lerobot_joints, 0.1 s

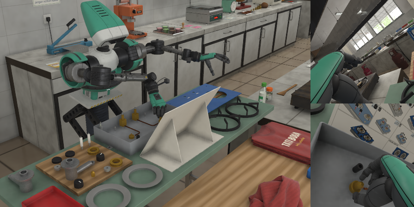R joints 112 15 -107 107 62 -89 117, 482 25 41, 0 0 -100, 93 -36 0, 16, tips 15 25 125, 15 68 125, 6 44 74, -10 40 66, -21 39 60. L joints 121 101 -107 122 13 -49 78, 556 495 223, 64 30 -71, -64 -30 -71, 96, tips 15 12 123, 21 -106 124, 4 -106 125, -13 -107 122, -28 -104 102. Torso joints 188. Base. Camera 1584 -1305 872, -60 70 -40, 76 65 0
{"right_j1.pos": 111.9, "right_j2.pos": 14.7, "right_j3.pos": -106.8, "right_j4.pos": 107.5, "right_j5.pos": 62.0, "right_j6.pos": -89.2, "right_j7.pos": 117.0, "right_grip.pos": 16, "right_thumb_x.pos": 15.0, "right_thumb_y.pos": 25.2, "right_thumb_z.pos": 124.8, "right_index_x.pos": 15.4, "right_index_y.pos": 68.4, "right_index_z.pos": 125.5, "right_middle_x.pos": 6.4, "right_middle_y.pos": 43.6, "right_middle_z.pos": 74.2, "right_ring_x.pos": -9.8, "right_ring_y.pos": 40.0, "right_ring_z.pos": 65.7, "right_little_x.pos": -21.0, "right_little_y.pos": 39.0, "right_little_z.pos": 59.7, "left_j1.pos": 121.3, "left_j2.pos": 100.7, "left_j3.pos": -107.2, "left_j4.pos": 122.2, "left_j5.pos": 12.5, "left_j6.pos": -48.7, "left_j7.pos": 77.6, "left_grip.pos": 100, "left_thumb_x.pos": 15.1, "left_thumb_y.pos": 12.0, "left_thumb_z.pos": 123.1, "left_index_x.pos": 21.1, "left_index_y.pos": -105.7, "left_index_z.pos": 124.2, "left_middle_x.pos": 4.0, "left_middle_y.pos": -106.2, "left_middle_z.pos": 125.3, "left_ring_x.pos": -12.5, "left_ring_y.pos": -106.9, "left_ring_z.pos": 121.5, "left_little_x.pos": -28.1, "left_little_y.pos": -104.4, "left_little_z.pos": 102.2, "t1.pos": 188.3, "forward.pos": 0.0, "left.pos": 0.0, "turn_left.pos": 0.0}

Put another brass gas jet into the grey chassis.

{"right_j1.pos": 112.5, "right_j2.pos": 14.9, "right_j3.pos": -106.0, "right_j4.pos": 107.7, "right_j5.pos": 62.7, "right_j6.pos": -89.8, "right_j7.pos": 116.5, "right_grip.pos": 17, "right_thumb_x.pos": 15.0, "right_thumb_y.pos": 25.2, "right_thumb_z.pos": 123.8, "right_index_x.pos": 15.5, "right_index_y.pos": 68.5, "right_index_z.pos": 125.5, "right_middle_x.pos": 6.3, "right_middle_y.pos": 43.1, "right_middle_z.pos": 73.8, "right_ring_x.pos": -9.9, "right_ring_y.pos": 40.8, "right_ring_z.pos": 65.3, "right_little_x.pos": -20.7, "right_little_y.pos": 39.0, "right_little_z.pos": 59.9, "left_j1.pos": 121.3, "left_j2.pos": 100.7, "left_j3.pos": -107.2, "left_j4.pos": 122.3, "left_j5.pos": 12.5, "left_j6.pos": -48.7, "left_j7.pos": 77.6, "left_grip.pos": 100, "left_thumb_x.pos": 15.1, "left_thumb_y.pos": 12.0, "left_thumb_z.pos": 123.1, "left_index_x.pos": 21.1, "left_index_y.pos": -105.7, "left_index_z.pos": 124.2, "left_middle_x.pos": 4.0, "left_middle_y.pos": -106.2, "left_middle_z.pos": 125.3, "left_ring_x.pos": -12.5, "left_ring_y.pos": -106.9, "left_ring_z.pos": 121.5, "left_little_x.pos": -28.1, "left_little_y.pos": -104.4, "left_little_z.pos": 102.2, "t1.pos": 188.3, "forward.pos": 0.0, "left.pos": 0.0, "turn_left.pos": 0.0}
